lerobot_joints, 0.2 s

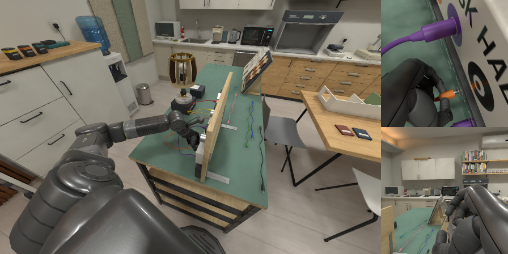R joints 23 46 37 117 98 -75 22, 384 -330 453, 38 79 -49, 78 1 62, 15, tips 17 25 107, 17 68 108, 6 43 75, -10 40 66, -22 39 60. L joints 34 62 -46 110 66 -64 67, 414 245 55, -24 -54 -81, -87 -24 42, 0, tips 16 -36 106, 18 -56 109, 7 -45 63, -10 -43 56, -22 -42 51. Torso joints 373. Base. Head 35 44. Camera 59 50 609, 59 41 -69, 57 -82 0
{"right_j1.pos": 23.3, "right_j2.pos": 46.1, "right_j3.pos": 36.7, "right_j4.pos": 117.3, "right_j5.pos": 98.0, "right_j6.pos": -75.2, "right_j7.pos": 21.8, "right_grip.pos": 16, "right_thumb_x.pos": 17.2, "right_thumb_y.pos": 25.4, "right_thumb_z.pos": 106.5, "right_index_x.pos": 17.2, "right_index_y.pos": 68.5, "right_index_z.pos": 107.6, "right_middle_x.pos": 6.4, "right_middle_y.pos": 43.4, "right_middle_z.pos": 74.7, "right_ring_x.pos": -9.8, "right_ring_y.pos": 40.2, "right_ring_z.pos": 66.2, "right_little_x.pos": -21.7, "right_little_y.pos": 39.1, "right_little_z.pos": 59.8, "left_j1.pos": 33.6, "left_j2.pos": 62.1, "left_j3.pos": -46.2, "left_j4.pos": 109.7, "left_j5.pos": 66.2, "left_j6.pos": -63.5, "left_j7.pos": 67.4, "left_grip.pos": 0, "left_thumb_x.pos": 16.5, "left_thumb_y.pos": -35.5, "left_thumb_z.pos": 106.2, "left_index_x.pos": 18.4, "left_index_y.pos": -56.2, "left_index_z.pos": 108.5, "left_middle_x.pos": 6.6, "left_middle_y.pos": -45.1, "left_middle_z.pos": 62.7, "left_ring_x.pos": -10.0, "left_ring_y.pos": -43.4, "left_ring_z.pos": 56.1, "left_little_x.pos": -21.8, "left_little_y.pos": -42.3, "left_little_z.pos": 50.8, "t1.pos": 372.6, "forward.pos": 0.0, "left.pos": 0.0, "turn_left.pos": 0.0, "pan.pos": 34.8, "tilt.pos": 43.6}

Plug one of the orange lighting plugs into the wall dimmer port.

{"right_j1.pos": 23.2, "right_j2.pos": 46.1, "right_j3.pos": 36.8, "right_j4.pos": 117.1, "right_j5.pos": 98.1, "right_j6.pos": -75.3, "right_j7.pos": 21.5, "right_grip.pos": 16, "right_thumb_x.pos": 17.3, "right_thumb_y.pos": 25.4, "right_thumb_z.pos": 106.5, "right_index_x.pos": 17.2, "right_index_y.pos": 68.6, "right_index_z.pos": 107.7, "right_middle_x.pos": 6.2, "right_middle_y.pos": 43.6, "right_middle_z.pos": 75.2, "right_ring_x.pos": -9.9, "right_ring_y.pos": 40.3, "right_ring_z.pos": 66.7, "right_little_x.pos": -21.3, "right_little_y.pos": 39.0, "right_little_z.pos": 59.0, "left_j1.pos": 34.0, "left_j2.pos": 61.0, "left_j3.pos": -46.3, "left_j4.pos": 110.9, "left_j5.pos": 64.4, "left_j6.pos": -64.4, "left_j7.pos": 70.6, "left_grip.pos": 0, "left_thumb_x.pos": 21.5, "left_thumb_y.pos": -59.6, "left_thumb_z.pos": 88.8, "left_index_x.pos": 24.6, "left_index_y.pos": -32.6, "left_index_z.pos": 89.1, "left_middle_x.pos": 6.6, "left_middle_y.pos": -45.1, "left_middle_z.pos": 62.8, "left_ring_x.pos": -10.1, "left_ring_y.pos": -43.4, "left_ring_z.pos": 56.2, "left_little_x.pos": -21.3, "left_little_y.pos": -42.3, "left_little_z.pos": 50.8, "t1.pos": 372.7, "forward.pos": 0.1, "left.pos": -0.1, "turn_left.pos": 0.0, "pan.pos": 34.8, "tilt.pos": 43.5}
